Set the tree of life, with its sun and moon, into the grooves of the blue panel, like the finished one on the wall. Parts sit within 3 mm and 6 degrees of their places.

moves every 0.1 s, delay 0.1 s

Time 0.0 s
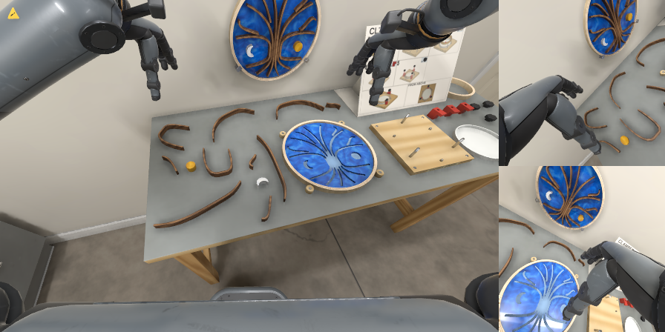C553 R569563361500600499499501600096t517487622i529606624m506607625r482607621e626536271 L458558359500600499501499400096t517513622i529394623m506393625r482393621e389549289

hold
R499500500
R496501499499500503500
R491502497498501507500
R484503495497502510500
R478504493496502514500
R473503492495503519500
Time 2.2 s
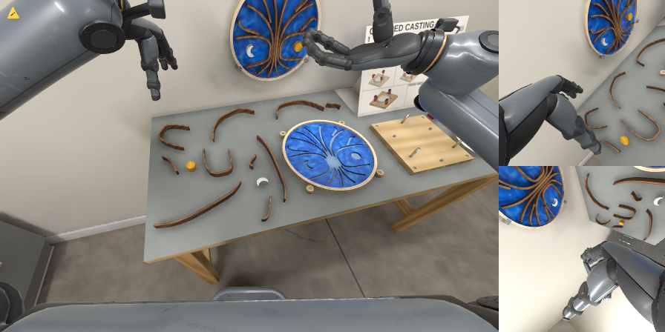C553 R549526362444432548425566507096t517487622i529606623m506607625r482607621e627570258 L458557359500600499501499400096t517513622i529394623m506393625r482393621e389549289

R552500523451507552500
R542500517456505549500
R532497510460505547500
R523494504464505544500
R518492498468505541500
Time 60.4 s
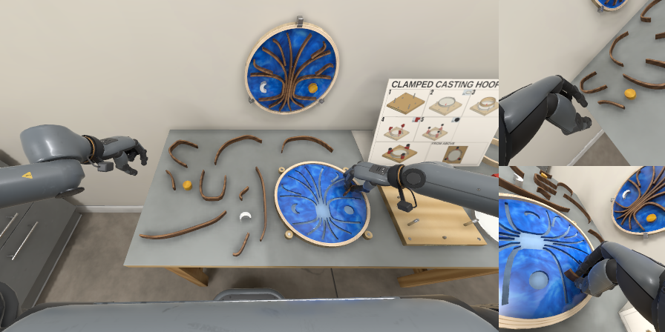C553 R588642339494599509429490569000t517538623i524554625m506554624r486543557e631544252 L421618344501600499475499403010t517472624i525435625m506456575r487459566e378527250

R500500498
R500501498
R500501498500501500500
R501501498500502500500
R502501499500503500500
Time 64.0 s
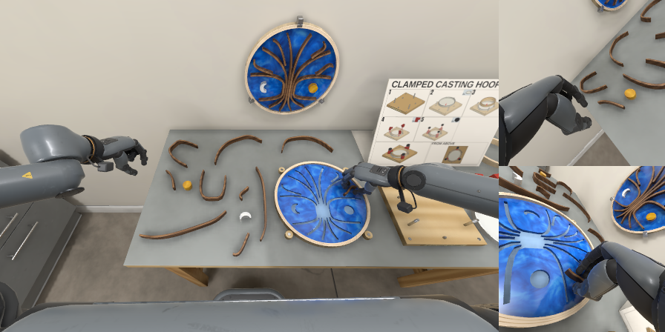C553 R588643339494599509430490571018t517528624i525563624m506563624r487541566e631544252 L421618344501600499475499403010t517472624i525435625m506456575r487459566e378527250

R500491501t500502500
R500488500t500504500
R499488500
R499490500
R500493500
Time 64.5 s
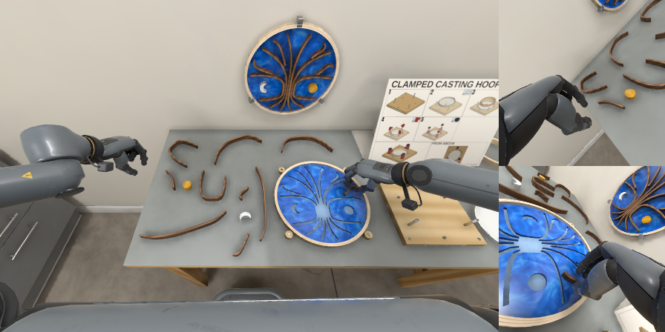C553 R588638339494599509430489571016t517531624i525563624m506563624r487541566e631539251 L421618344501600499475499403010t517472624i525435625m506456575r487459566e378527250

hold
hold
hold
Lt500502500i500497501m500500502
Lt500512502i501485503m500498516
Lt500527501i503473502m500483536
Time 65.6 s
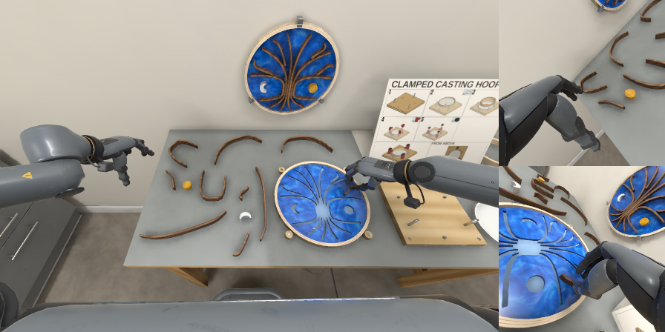C553 R588637339494599509430489571015t517531624i525563624m506563624r487541566e630538251 L421618344501600499475499403096t517511622i529396624m506400624r487459566e378527250

hold
hold
hold
Re501506496
Re502512492
R500501500e502515491
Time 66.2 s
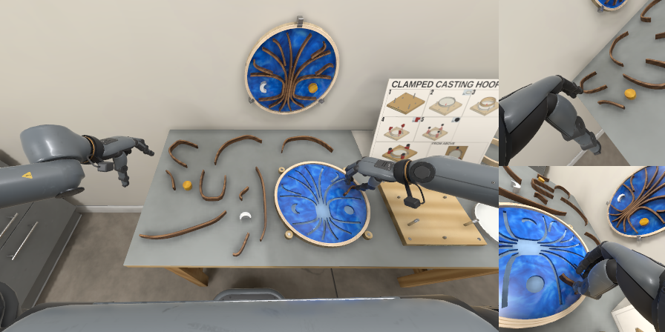C553 R588636339494599509430489571015t517531624i525563624m506563624r487541566e631539250 L421618344501600499475499403096t517513622i529396624m506393625r487459566e378527250

Re502518490
R500500500e502522487
Re501527484
Re500530482
Re497535483
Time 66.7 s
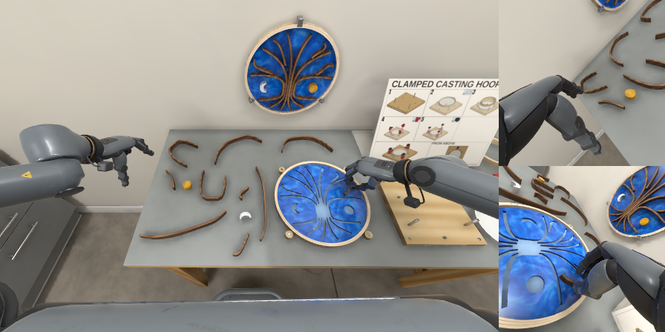C553 R588636339494599509430489571015t517531624i525563624m506563624r487541566e631553242 L421618344501600499475499403096t517513622i529396624m506393625r487459566e378527250

Re495536483
R500500500e492537485
Re488542485
Re485542487
Re482541490
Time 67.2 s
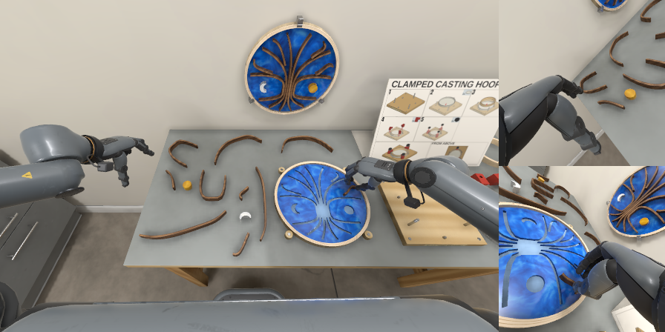C553 R588637339494599509430489571015t517531624i525563624m506563624r487541566e628571235 L421618344501600499475499403096t517513622i529396624m506393625r487459566e378527250

Re480539493
R500500500e477538495
Re474538497
Re471536500
R500498499e475528502 L502501500t500496502i500503501m500505500
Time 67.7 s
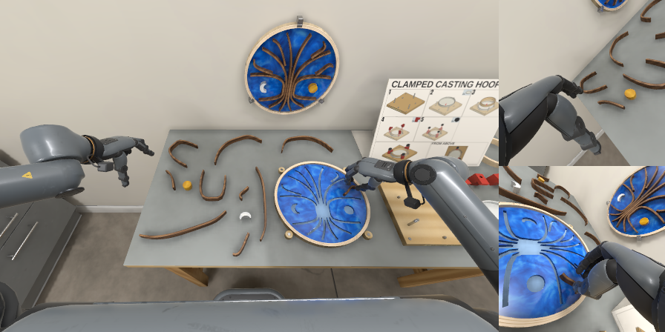C553 R588636339494599509430489571015t517531624i525563624m506563624r487541566e616593231 L421618344501600499475499403096t517513622i529396624m506393625r487459566e378527250

R501492499e489512502 L507503500t500490502i499509501m500510500
R507485499499501499500e501500501 L515506500500499500500t500488502i499511500m500511500
R519478497499503500500 L526510501500498500500t500488501i499508499m500511500
R532478495499504500500 L536514501500498500500i500504498m500512500
R545483492498505500500 L544517501500497500500i500505499m500512500
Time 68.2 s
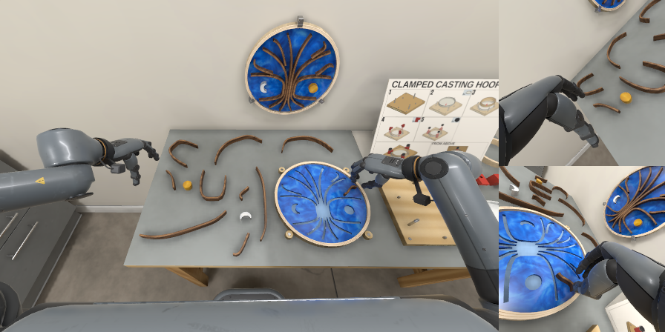C553 R593630338494599509432490572015t517531624i525563624m506563624r487541566e611599231 L428621344501600499477499403078t517501625i528409626m506405625r487459566e378530254

R553487490498507500500 L545519501500497500500t500496499i499510500m500512500
R554490489498509500500 L538521501500498500500t500491500i499511500m500511500
R550491485498511500500 L526520501t500490500i499509500m500505500
R544491479498515499500 L514517500500499500500t500491500m500503500
R539491474497519499500 L505511499t500501500i500502500m500502500
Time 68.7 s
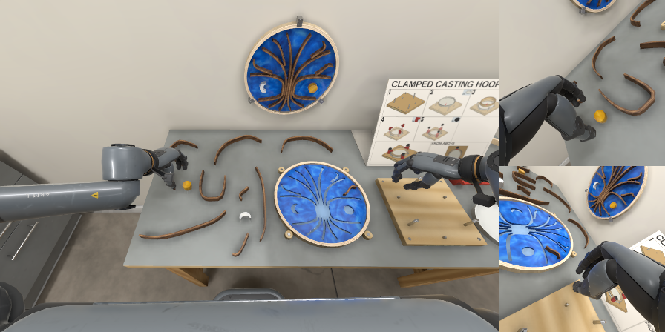C553 R622623330496600506446493584015t517531624i525563624m506563624r487541566e614593225 L449633344500600499481499402050t517489624i526422625m506422625r487459566e379545271

R534491471497522500500 L500505499t500493499i500506499m500506498r500500499
R530492469498523500500 Lt500498500i500501500m500501500r500500501
R526493467498524500500 Lt500496499m500499500
R524493467498525500500 Lt500499500r500500501
R522493467498526499500
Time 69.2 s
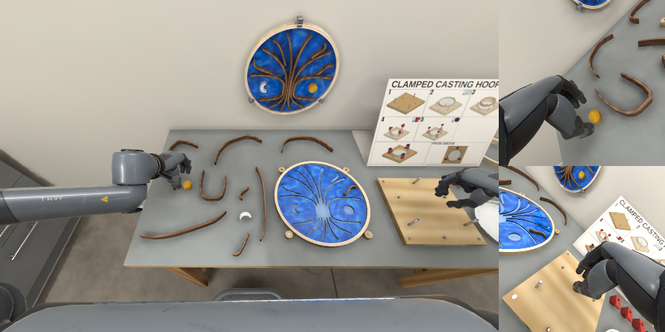C553 R638619316497600503482496598015t517531624i525563624m506563624r487541566e609592213 L450635345500600499481499402043t517484624i526425625m506425624r487459567e380546271

R519493466498526499500
R518494466498526500500
R516494467498525500500
R513495471499522499500
R510496477499518499500
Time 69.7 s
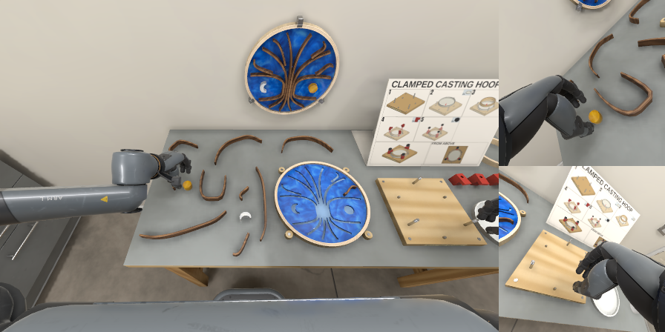C553 R650614295499600501535500594015t517531624i525563624m506563624r487541566e597593199 L450635345500600499481499402043t517483624i526424625m506424624r487459567e380546271

R507498485499512500500
R504499491499507500500
hold
hold
R500500500 L502504500
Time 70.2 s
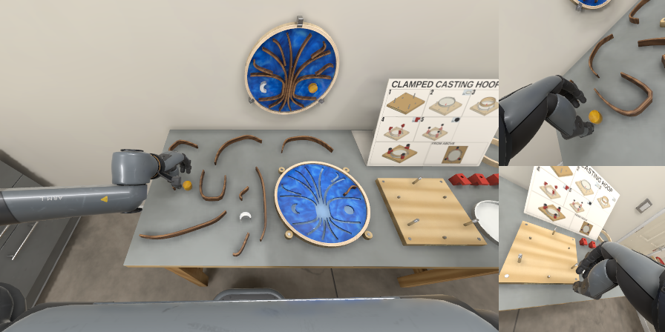C553 R652613289500600500550500587015t517531624i525563624m506563624r487541566e595594197 L450635345500600499481499402043t517483624i526424625m506424624r487459567e380546271

L503508500501500500500
L504514500
L504517500e504510509
L503517500e503508507
L501514500e502510503
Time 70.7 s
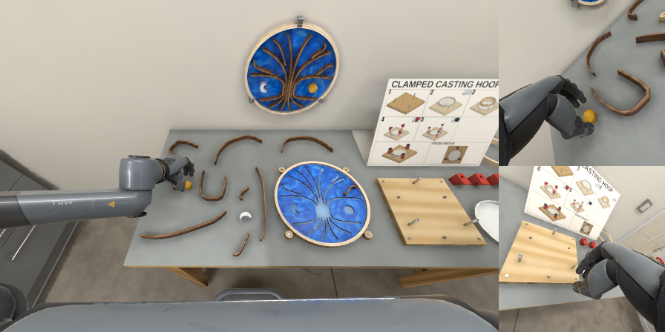C553 R652613289500600500550500587015t517531624i525563624m506563624r487541566e595594197 L452641344500600500481500402043t517483624i526424625m506424624r487459567e381551275

L500510499e501507501
L499506500
hold
hold
L500500500500500501500
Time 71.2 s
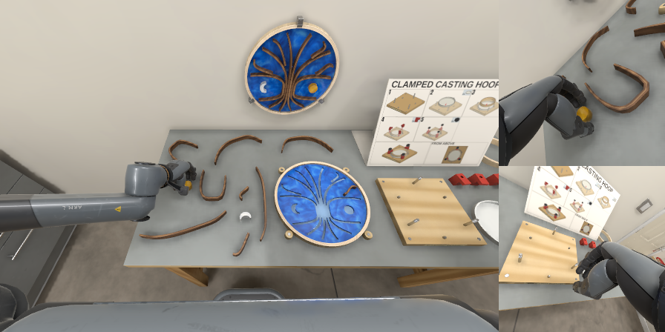C553 R652613289500600500550500587015t517531624i525563624m506563624r487541566e595594197 L452645344500600500481500402043t517483624i526424625m506424624r487459567e382553275

hold
hold
L500499500t500497500i500503500m500503500
Lt500494500i499506500m500505500
L500500500m500505500
Lt500495500i499506500m500505500
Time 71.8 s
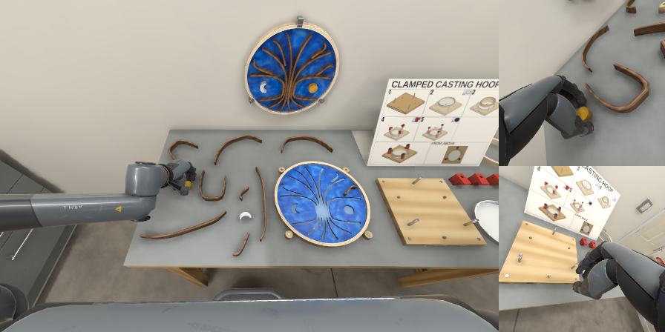C553 R652613289500600500550500587015t517531624i525563624m506563624r487541566e595594197 L452645344500600500481500402038t517481624i526427625m506426624r487459567e382553275

Lt500496500i499506500m500505500
Lt500496500i499506500m500505500
Lt500495500i499506500m500505500
Lt499500500i499506500m500501500
Lt500494499i500504499m500502499
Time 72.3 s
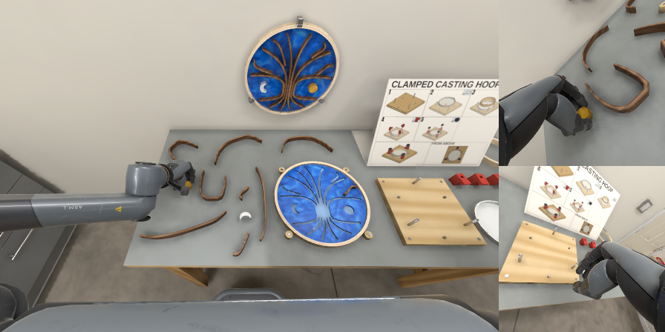C553 R652613289500600500550500587015t517531624i525563624m506563624r487541566e595594197 L452645344500600500481500402024t517475624i525435625m506433625r487459567e382553275

Lt501482495i499508497m500507497r500500497
Lt503472490i499511495m500512495
Lt503478493i499510496m500509496r500500497
Li499511496m500511496r500500497
Lt503479494i499512497m500512496r500500497
